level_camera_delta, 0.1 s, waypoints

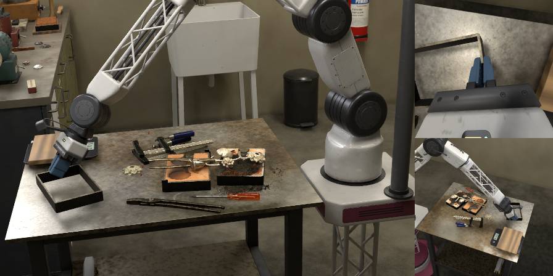R -450 711 1581, -54 79 -29, -48 -1 88, 5. Camera 752, -2 37 93, 100 5 0

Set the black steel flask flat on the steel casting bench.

R499510499498500499495
